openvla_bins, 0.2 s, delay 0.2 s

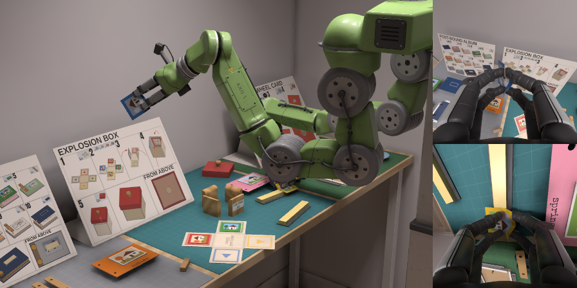R 229 134 2120, 19 97 12, -64 2 77, 10, tips 19 -10 146, 18 16 147, -18 12 147, -18 -11 147. L -188 -114 1592, -73 44 52, 43 -29 86, 0, tips 19 5 146, 18 -6 146, -18 -7 145, -18 5 146. Base. Camera 833, -1 -95 -32

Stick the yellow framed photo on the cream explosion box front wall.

128 128 128 128 128 128 0 128 129 128 128 126 128 128 128 128 128 129 128 128 128 128 128 128 128 0 128 128 128 128 128 128 128 128 128 128 128 128 128 128 128
